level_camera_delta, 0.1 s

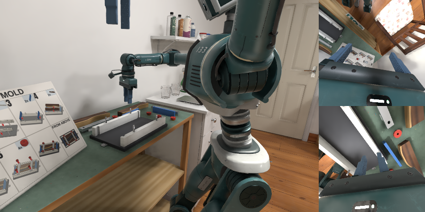R -153 284 1038, -1 100 0, -59 -1 81, 31. L -88 -46 474, 0 100 0, -4 0 -100, 110. Base. Camera 1262, 1 28 96, 100 -4 0

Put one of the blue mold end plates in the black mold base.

R536494545499529499500 L500500500 B500500500
